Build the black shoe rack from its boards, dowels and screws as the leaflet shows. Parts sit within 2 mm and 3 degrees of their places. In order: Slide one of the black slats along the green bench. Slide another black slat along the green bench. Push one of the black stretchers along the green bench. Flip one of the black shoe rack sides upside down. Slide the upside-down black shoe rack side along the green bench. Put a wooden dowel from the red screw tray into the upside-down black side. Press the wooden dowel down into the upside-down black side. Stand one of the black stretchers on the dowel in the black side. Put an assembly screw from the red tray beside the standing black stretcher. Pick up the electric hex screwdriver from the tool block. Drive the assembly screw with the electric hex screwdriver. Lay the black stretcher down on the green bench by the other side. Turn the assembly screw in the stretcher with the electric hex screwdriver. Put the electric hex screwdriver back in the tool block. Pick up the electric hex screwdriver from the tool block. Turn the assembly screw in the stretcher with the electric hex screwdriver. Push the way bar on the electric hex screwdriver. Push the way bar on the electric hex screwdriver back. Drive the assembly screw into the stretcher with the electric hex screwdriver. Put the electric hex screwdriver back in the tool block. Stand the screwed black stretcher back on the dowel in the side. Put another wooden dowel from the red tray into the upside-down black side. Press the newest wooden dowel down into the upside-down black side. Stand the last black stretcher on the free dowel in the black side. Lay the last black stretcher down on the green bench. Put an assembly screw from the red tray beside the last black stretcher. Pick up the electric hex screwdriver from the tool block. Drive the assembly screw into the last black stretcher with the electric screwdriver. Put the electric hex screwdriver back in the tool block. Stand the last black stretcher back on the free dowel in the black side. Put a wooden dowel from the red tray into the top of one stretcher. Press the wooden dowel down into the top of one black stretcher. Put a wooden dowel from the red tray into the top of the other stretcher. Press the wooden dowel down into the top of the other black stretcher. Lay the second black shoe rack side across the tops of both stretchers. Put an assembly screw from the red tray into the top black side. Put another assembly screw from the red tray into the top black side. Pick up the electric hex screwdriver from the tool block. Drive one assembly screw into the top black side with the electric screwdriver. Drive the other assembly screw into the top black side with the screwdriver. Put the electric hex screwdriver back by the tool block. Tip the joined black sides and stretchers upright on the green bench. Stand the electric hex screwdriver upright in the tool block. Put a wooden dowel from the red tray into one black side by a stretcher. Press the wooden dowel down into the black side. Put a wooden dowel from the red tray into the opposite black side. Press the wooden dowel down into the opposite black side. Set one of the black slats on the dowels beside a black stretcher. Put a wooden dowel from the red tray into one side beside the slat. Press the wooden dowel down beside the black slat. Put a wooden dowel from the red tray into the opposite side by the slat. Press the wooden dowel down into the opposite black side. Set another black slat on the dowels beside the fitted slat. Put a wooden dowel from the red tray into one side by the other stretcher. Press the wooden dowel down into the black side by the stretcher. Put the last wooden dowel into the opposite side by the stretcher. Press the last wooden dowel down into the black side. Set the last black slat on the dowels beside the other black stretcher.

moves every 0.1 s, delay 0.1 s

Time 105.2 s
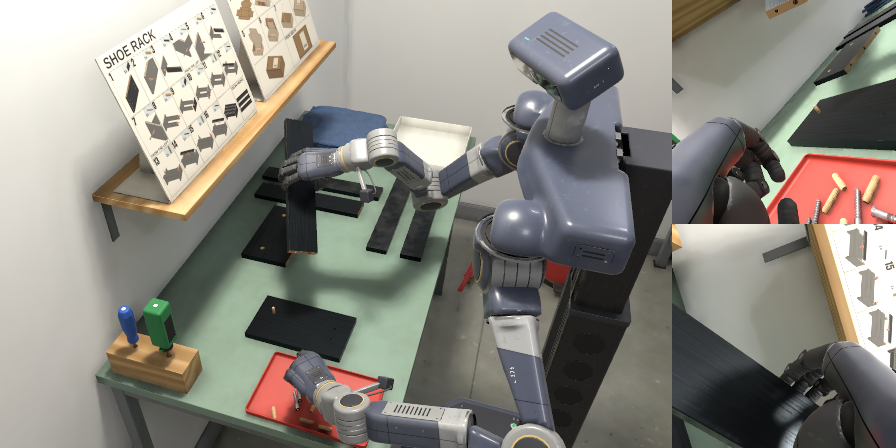C537 R482697539460578548409469474063t514508625i522586625m504586625r488587622l473581609e564717563 L487755444474588541545548424007t518469606i518437608m506456574r490460566l479461560e578706372

R495501481513489507500
R495501481514489507500
R495501481514489507500
R495501482513490507500
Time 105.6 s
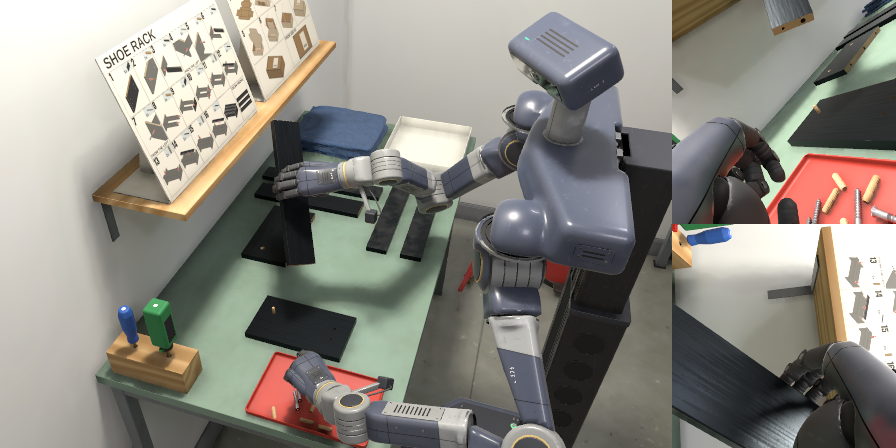C537 R478697530444562555418468452063t514508625i522586625m504586625r488587622l473581609e567719563 L487755444474588541545548424007t518469606i518437608m506456574r490460566l479461560e578706372

R495501482513490507500
R494501482513489507500
R494501483513489507500e503498507
R495500483514489507500
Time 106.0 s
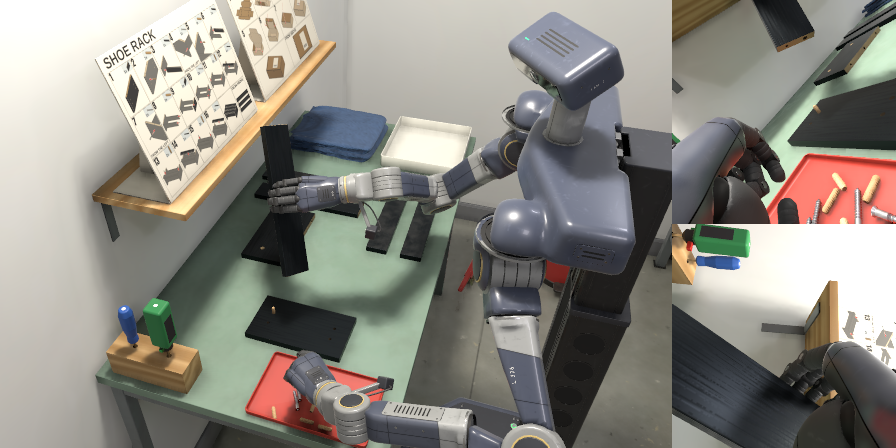C537 R475697522429544555430471434063t514508625i522586625m504586625r488587622l473581609e569720564 L487755444474588541545548424007t518469606i518437608m506456574r490460566l479461560e578706372

R495500483514489507500
R494501483513489506500
R494502482513489506500t503554482i498468494m501480497r500492499
R494506482514489507500
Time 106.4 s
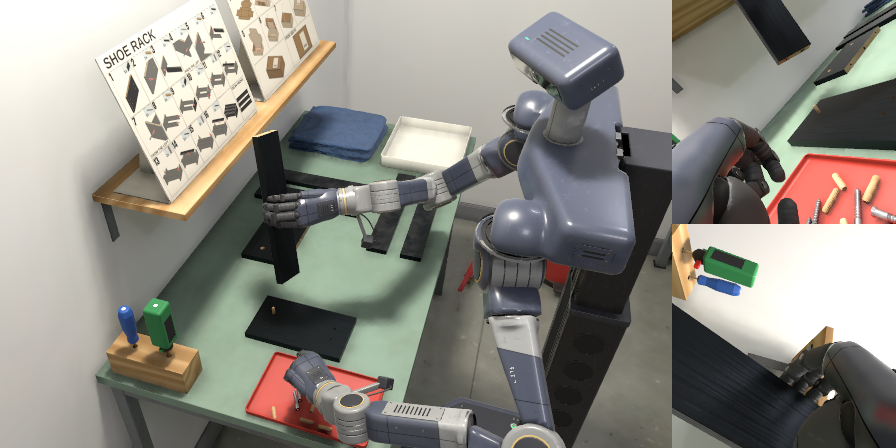C537 R471697514417525550445481419063t515508625i522586625m504586625r488587622l473581609e569719567 L487755444474588541545548424007t518469606i518437608m506456574r490460566l479461560e578706372

R494513482513490507500
R493525482512491506500
R494534482510491505500
R495535485508493504500
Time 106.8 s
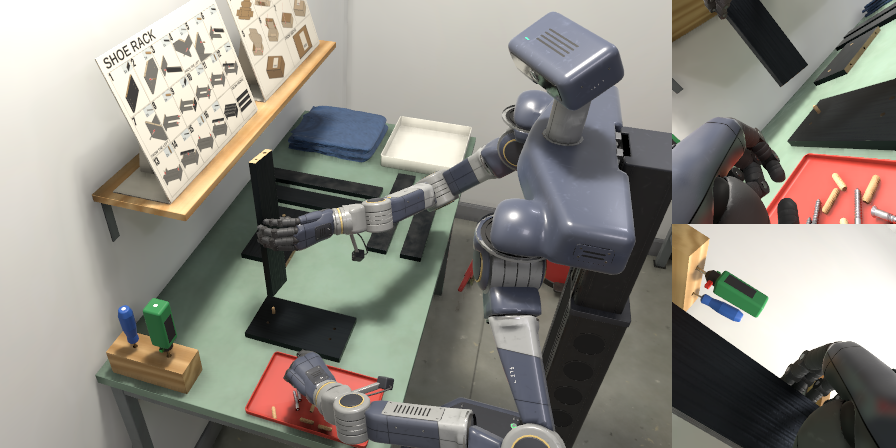C537 R467705505409508540459494409063t515508625i520586625m505586625r487586622l473581609e571720567 L487755444474588541545548424007t518469606i518437608m506456574r490460566l479461560e578706372

R497531489506495503500e510511490
R498523492504497502500e507508492
R499516495502498502500e505506493
R500508498501499501500e503504497
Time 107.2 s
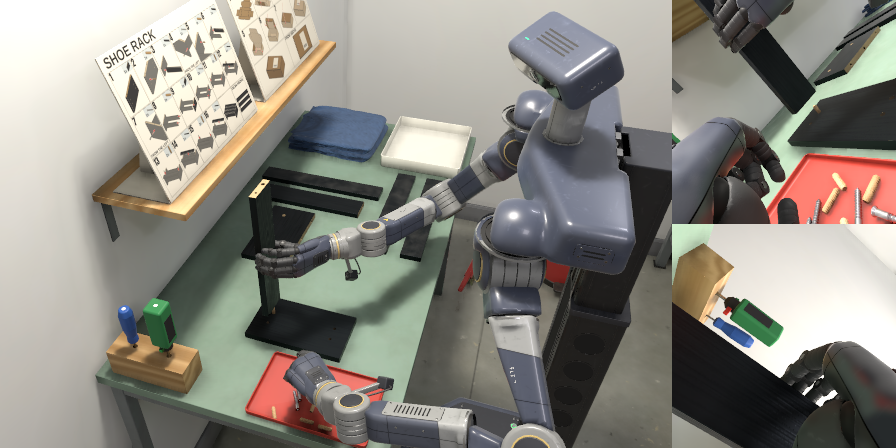C537 R465718500406501534466500406063t515508625i520586625m505586625r487586622l473581609e575725563 L487755444474588541545548424007t518469606i518437608m506456574r490460566l479461560e578706372

hold
hold
hold
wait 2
R502498501
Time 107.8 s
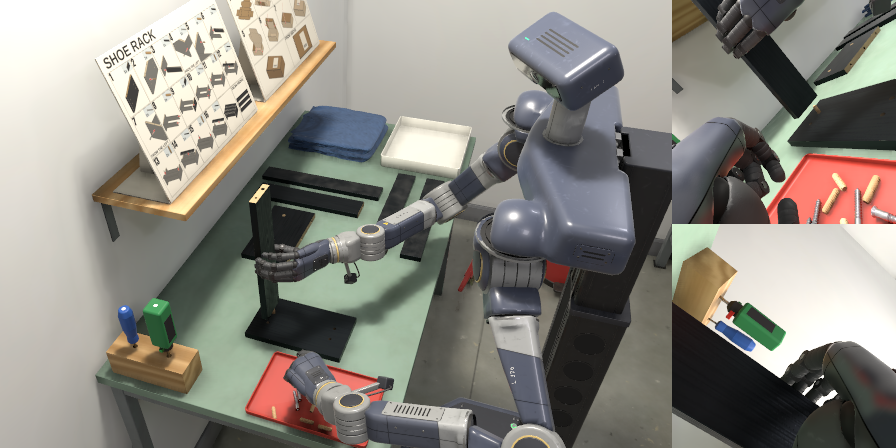C537 R465719499406500534466500406063t515508625i520586625m505586625r487586622l473581609e576726562 L487755444474588541545548424007t518469606i518437608m506456574r490460566l479461560e578706372

hold
R501498501
Rt504554482i500468494m500480496
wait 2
R501502501
R501505501500499501500
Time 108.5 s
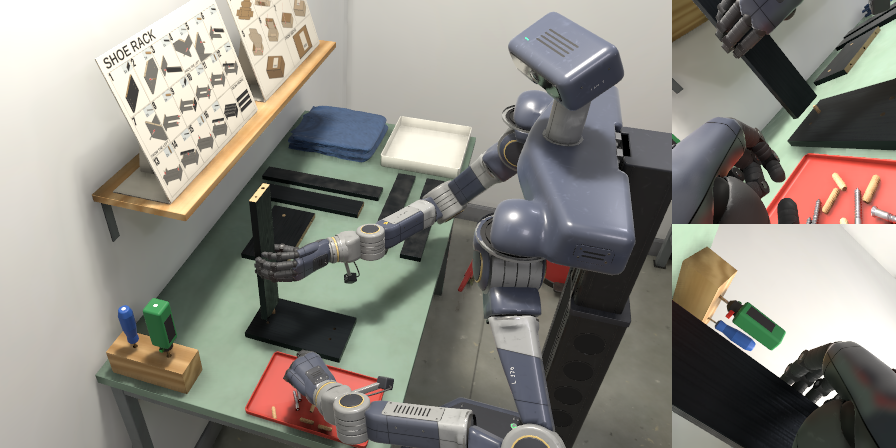C537 R465719500406500534466500406063t516508625i521586625m505586625r487586621l473581609e576726562 L487755444474588541545548424007t518469606i518437608m506456574r490460566l479461560e578706372

R501505501
R501503502
hold
hold
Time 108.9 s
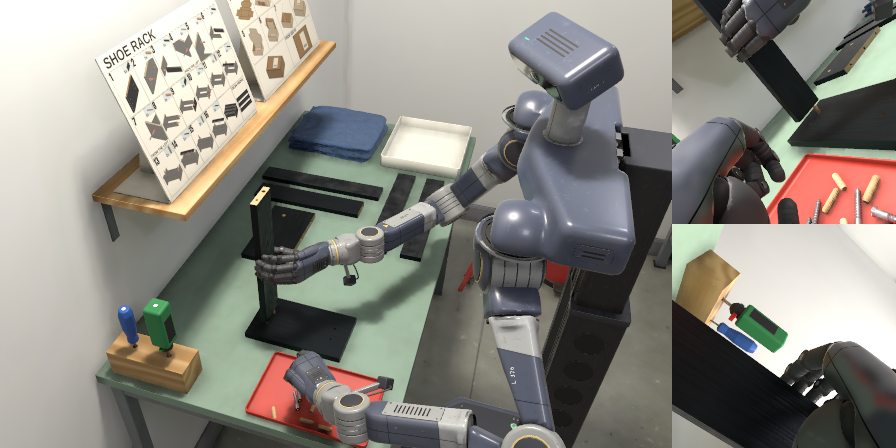C537 R464721500406500533467500406063t516508625i521586625m505586625r487586621l473581609e577727561 L487755444474588541545548424007t518469606i518437608m506456574r490460566l479461560e578706372

R502499500
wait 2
R502498500501501500500
R502498500502501500500
hold
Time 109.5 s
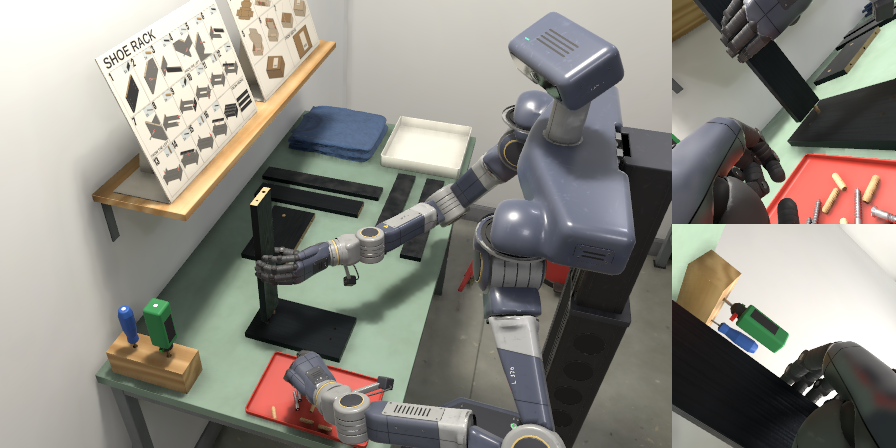C537 R465721500406500534466501406063t516508625i521586625m505586625r487586621l473581609e577727561 L487755444474588541545548424007t518469606i518437608m506456574r490460566l479461560e578706372

hold
hold
R501500501
R501501501t501554482r500492500
R501502501
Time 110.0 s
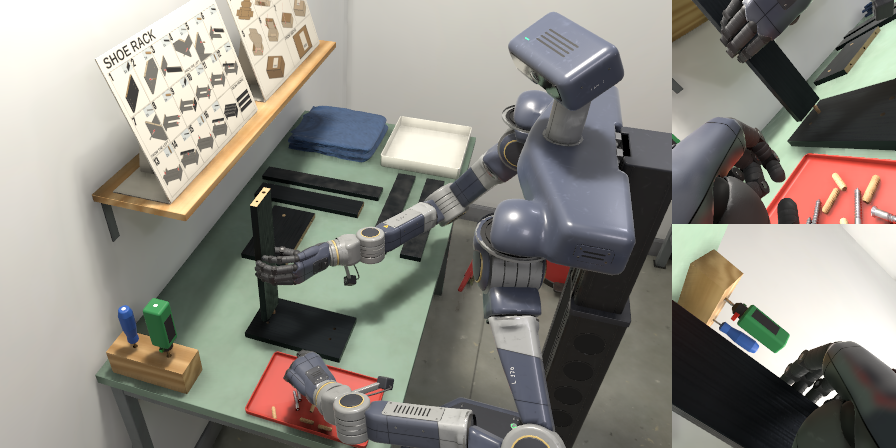C537 R465721500406499534466502406063t516508625i521586625m505586625r487586621l473581609e577727561 L487755444474588541545548424007t518469606i518437608m506456574r490460566l479461560e578706372

R501503501
R502504500
R502504500
R501505501
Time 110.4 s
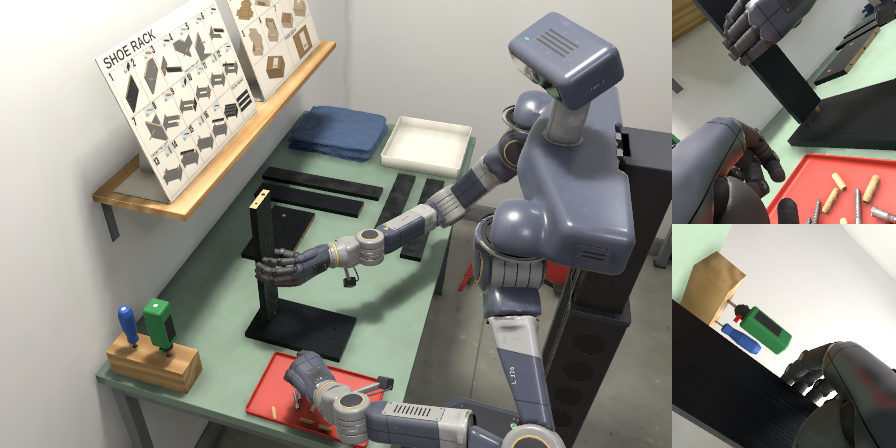C537 R465723500406499534466502406063t515508625i521586625m505586625r487586622l473581609e578728560 L487755444474588541545548424007t518469606i518437608m506456574r490460566l479461560e578706372

R501506502
R501507502
R501508502
R501509501
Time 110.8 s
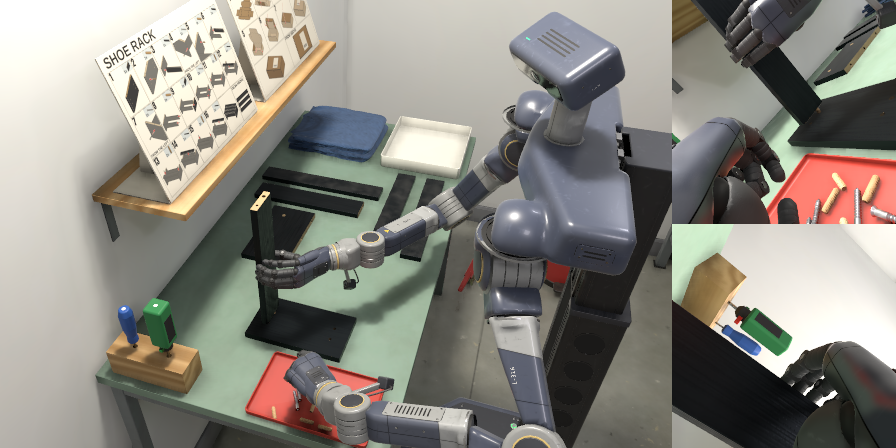C537 R465724500406498534466501406063t514508625i520586625m504586625r487586622l473581609e579729559 L487755444474588541545548424007t518469606i518437608m506456574r490460566l479461560e578706372

R501510501
R501511502501500498500
R501512502
R500499501500500500500t507554482
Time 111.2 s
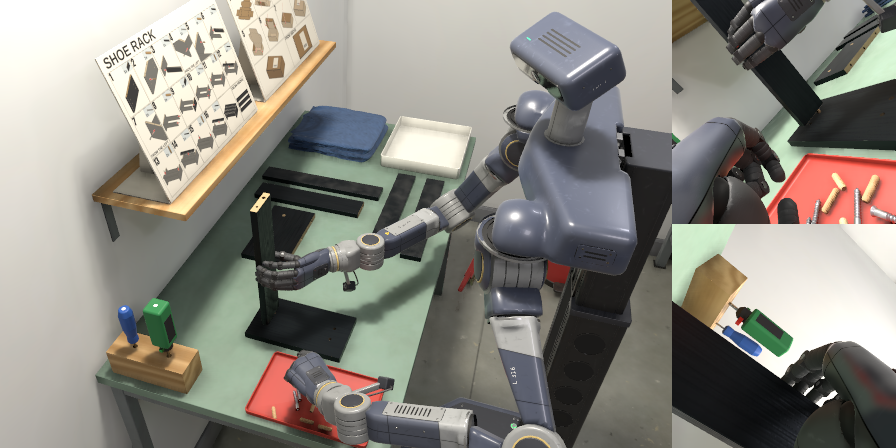C537 R465725499406498533467501406063t512508624i520586625m504586625r486587622l473581609e580730558 L487755444474588541545548424007t518469606i518437608m506456574r490460566l479461560e578706372

R501497501500500499500
hold
hold
hold
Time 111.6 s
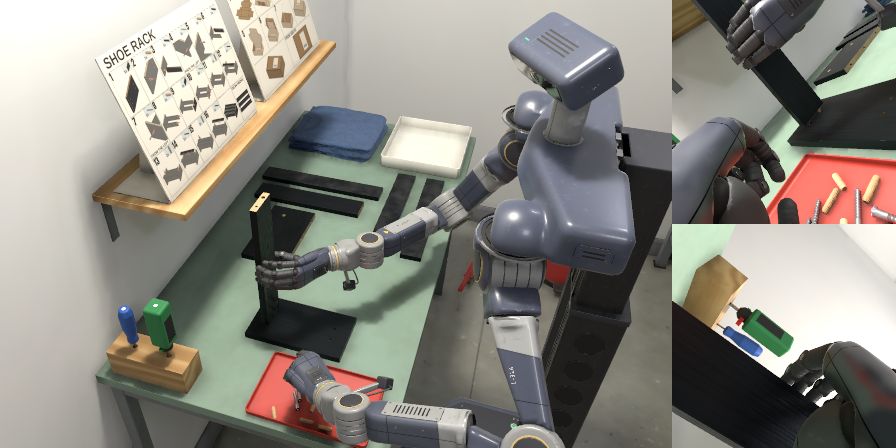C537 R464725500406499533467501406063t513508624i521586625m505586625r487586622l473581609e579729558 L487755444475588541545548424007t518469606i518437608m506456574r490460566l479461560e577706372

hold
R501501501t504548487i500473496m500483497r500493499
R501501501501501499500t501521498i500488499m500493499r500497500
Rt500499500i500501500m500501500r500501500
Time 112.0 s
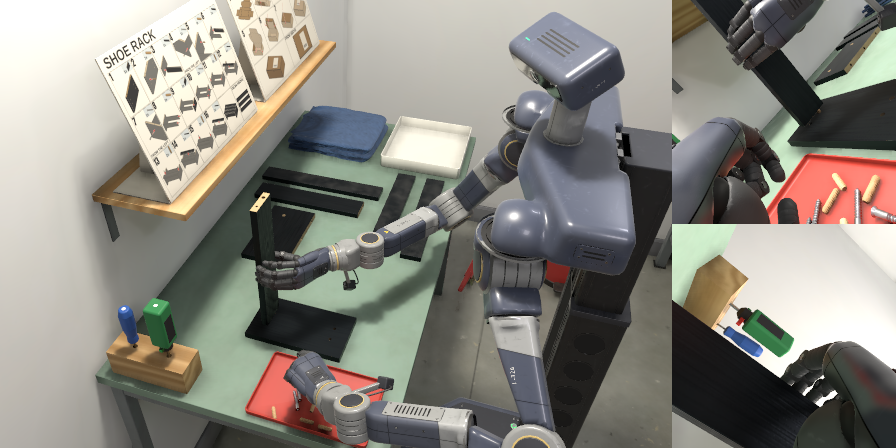C537 R464725500406499533467501406063t514508624i521586625m505586625r487586622l473581609e579729558 L487755444474588541545548424007t518469606i518437608m506456574r490460566l479461560e578706372

R502501501500500500500t500498500i500502500m500502500r500502500l500502500
Rt500498499i500503500m500503500r500504500l500504500
Rt500497499i500503500m500504500r500504500l500505500
R501499501t501489499i500510500m500510500r500510500l500510498
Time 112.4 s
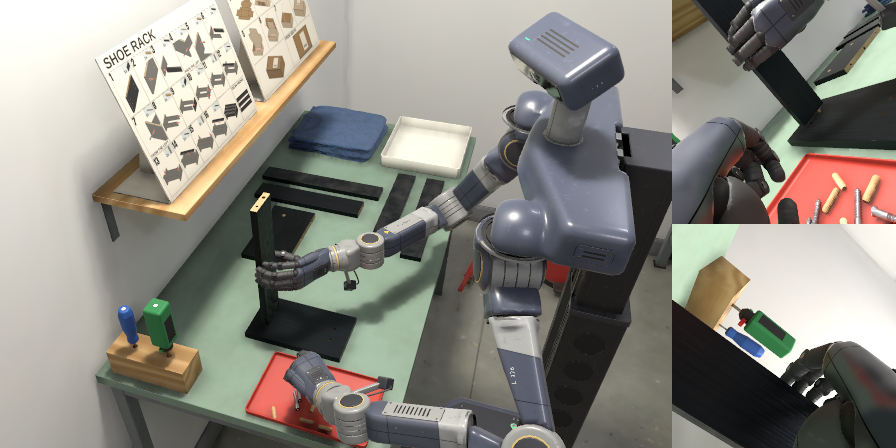C537 R465725500406499534466502406069t513505624i521589625m504589625r487589622l472583609e579729559 L487755444474588541545548424007t518469606i518437608m506456574r490460566l479461560e578706372

Rt501488500i500513500m500513500r501512500l500513496
Rt501493500i500509500m500508500r501508500l500510497
Rt501499501i501500500m500501500r500501500
Rt501502501i500495500m500497500r500497500
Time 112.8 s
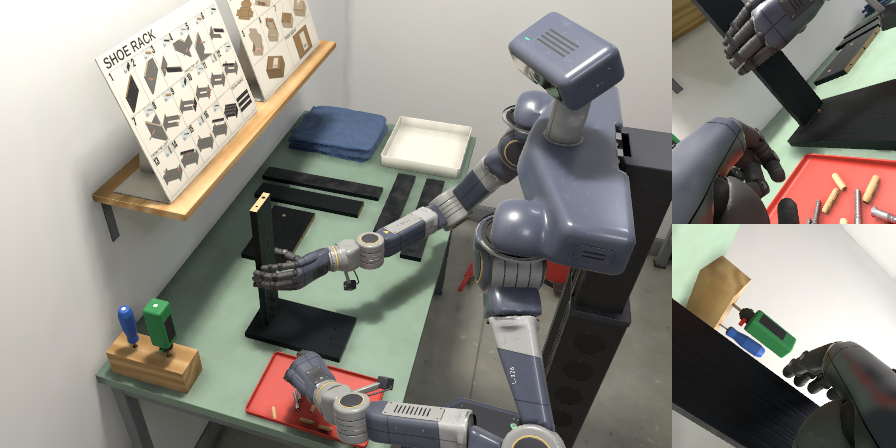C537 R465725500406499534466502406093t514493624i521602625m504601626r488601622l472597606e579729559 L487755444474588541545548424007t518469606i518437608m506456574r490460566l479461560e578706372

Rm500497500
Rt500502500
hold
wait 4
R502499501
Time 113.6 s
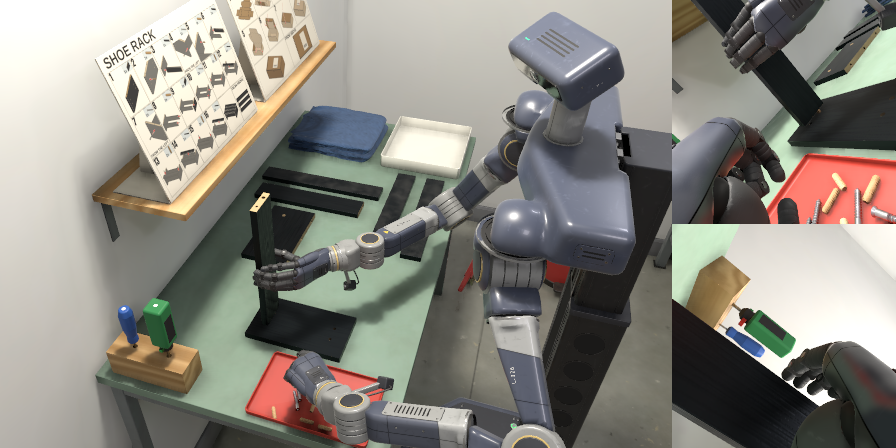C537 R465725500406499534466502406086t515496624i521597625m504598626r487598622l472598606e579729559 L487755444474588541545548424007t518469606i518437608m506456574r490460566l479461560e578706372

R508499498
R516499495
R522499493
R523499493
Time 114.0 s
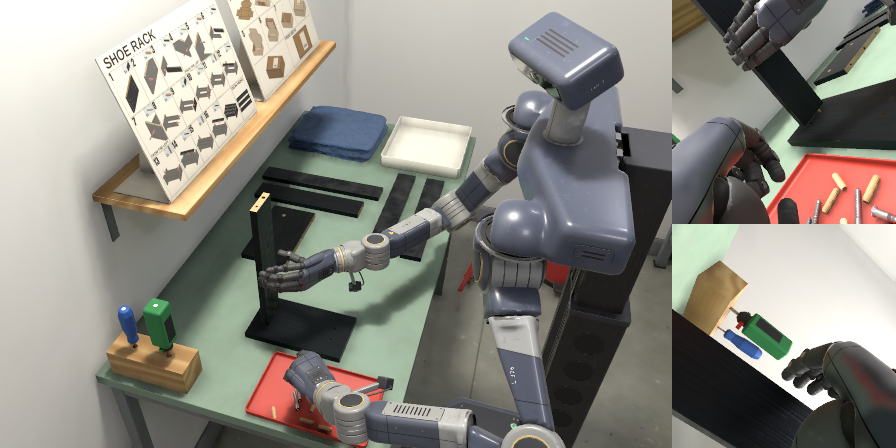C537 R469725498406499534466502406086t515496624i521597625m504598626r487598622l472598606e581730558 L487755444474588541545548424007t518469606i518437608m506456574r490460566l479461560e578706372

R516499496
R507499499
hold
hold
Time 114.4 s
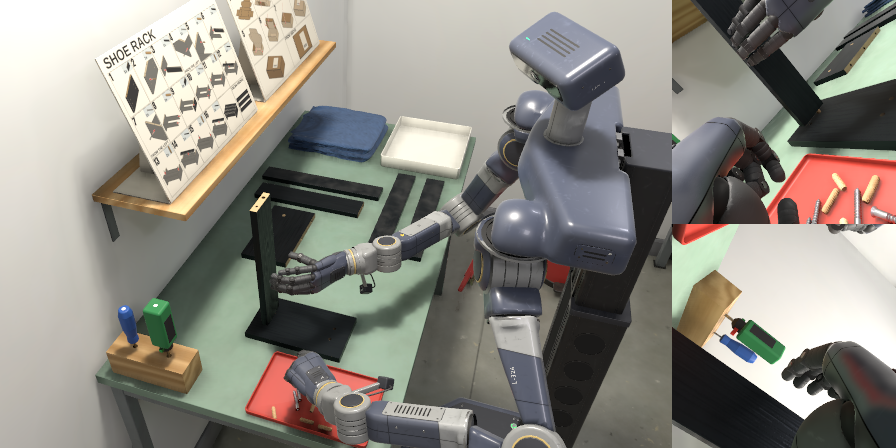C537 R474725496406499534466502406086t515496624i521597625m504598626r487598622l472598606e586732557 L487755444474588541545548424007t518469606i518437608m506456574r490460566l479461560e578706372

hold
R501499500
R501496500498501499500t500507500i500493500m500494500r500494500l500495502
R502490501495502498500t500512500i500488500m500489500r500489500l500490504
R503482502492504497500t500512500i500488500m500489500r500489500
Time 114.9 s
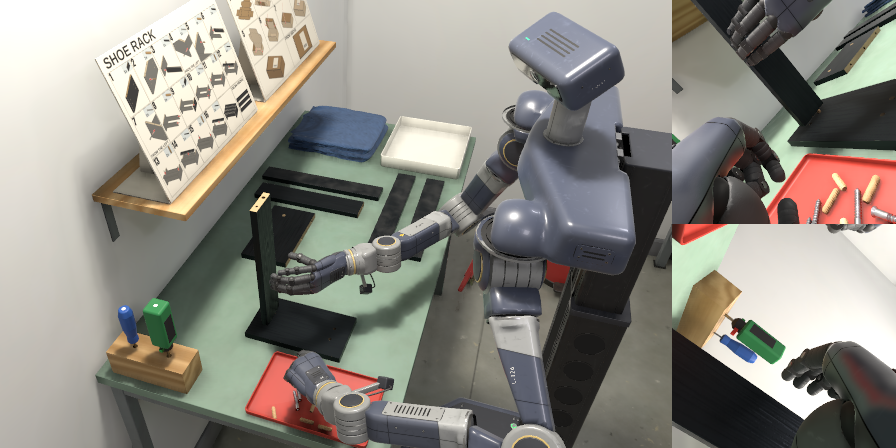C537 R474725496406500534466501406083t515498624i521595625m504596626r488596622l472597606e586732557 L487755444474588541545548424007t518469606i518437608m506456574r490460566l479461560e578706372

R503474503489506495500t500511500i500488500m500488500r500489500l500490501
R504469503486507493500t500511500i500488500m500488500r500489500l500489500
R504467502485507493500t500502500i500499500m500496500r500493500l500494499
R504466502485508493500t501517498i500492499m500496499r500494500l500495500
